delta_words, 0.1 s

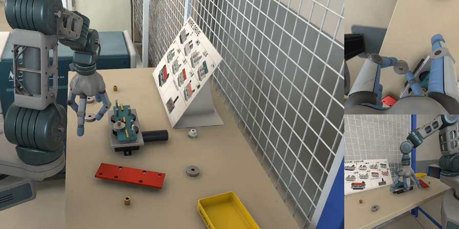R -232 698 1050, 1 100 0, 99 -1 -12, 34, tips 0 -27 157, 102 0 154, 0 26 157, -97 0 156. Base. Camera 773, 3 54 84, 100 -6 0

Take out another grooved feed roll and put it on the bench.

R left 22 down 26 near 4 ccw 1 close 15t500508497i500500500m500486494r500500500 B500500500
